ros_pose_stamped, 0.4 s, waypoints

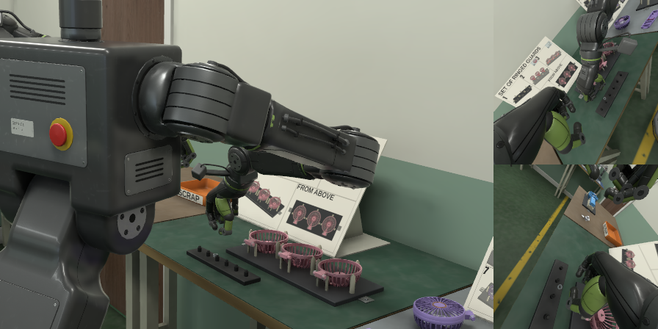R 462 37 61, 0 -2 -100, 51 86 -1, 11, tips 17 29 107, 17 65 108, 6 44 75, -10 40 66, -21 39 60. L 435 155 193, -1 0 -100, -67 75 0, 11, tips 17 -29 107, 17 -65 108, 7 -44 74, -10 -41 66, -21 -39 60. Base. Camera -744 -795 555, 82 52 -22, 54 -84 3
right_pose: {position: {x: 0.4617, y: 0.0372, z: 0.0613}, orientation: {x: 0.262, y: 0.965, z: -0.007, w: 0.004}}
right_gripper: {position: 0.0108}
right_thumb: {thumb_x: 0.0172, thumb_y: 0.0286, thumb_z: 0.1066}
right_index: {index_x: 0.0174, index_y: 0.0652, index_z: 0.1077}
right_middle: {middle_x: 0.0064, middle_y: 0.0436, middle_z: 0.0746}
right_ring: {ring_x: -0.0096, ring_y: 0.0398, ring_z: 0.0664}
right_little: {little_x: -0.0214, little_y: 0.0388, little_z: 0.0599}
left_pose: {position: {x: 0.4349, y: 0.1552, z: 0.1935}, orientation: {x: 0.357, y: -0.934, z: 0.000, w: 0.005}}
left_gripper: {position: 0.0106}
left_thumb: {thumb_x: 0.0173, thumb_y: -0.0289, thumb_z: 0.1066}
left_index: {index_x: 0.0174, index_y: -0.0654, index_z: 0.1076}
left_middle: {middle_x: 0.0066, middle_y: -0.0437, middle_z: 0.0741}
left_ring: {ring_x: -0.0101, ring_y: -0.0405, ring_z: 0.0662}
left_little: {little_x: -0.0214, little_y: -0.0391, little_z: 0.0596}
base: {forward: 0.0000, left: 0.0000, turn_left: 0.000}

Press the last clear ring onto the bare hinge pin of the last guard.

right_pose: {position: {x: 0.4621, y: 0.0391, z: 0.0479}, orientation: {x: 0.173, y: 0.985, z: -0.003, w: 0.004}}
right_gripper: {position: 0.0110}
right_thumb: {thumb_x: 0.0173, thumb_y: 0.0288, thumb_z: 0.1066}
right_index: {index_x: 0.0176, index_y: 0.0656, index_z: 0.1074}
right_middle: {middle_x: 0.0068, middle_y: 0.0438, middle_z: 0.0742}
right_ring: {ring_x: -0.0097, ring_y: 0.0398, ring_z: 0.0656}
right_little: {little_x: -0.0210, little_y: 0.0389, little_z: 0.0596}
left_pose: {position: {x: 0.4348, y: 0.1554, z: 0.1934}, orientation: {x: 0.357, y: -0.934, z: 0.000, w: 0.005}}
left_gripper: {position: 0.0105}
left_thumb: {thumb_x: 0.0172, thumb_y: -0.0291, thumb_z: 0.1066}
left_index: {index_x: 0.0175, index_y: -0.0655, index_z: 0.1074}
left_middle: {middle_x: 0.0066, middle_y: -0.0431, middle_z: 0.0735}
left_ring: {ring_x: -0.0101, ring_y: -0.0406, ring_z: 0.0655}
left_little: {little_x: -0.0211, little_y: -0.0390, little_z: 0.0596}
base: {forward: -0.0001, left: -0.0001, turn_left: -0.001}
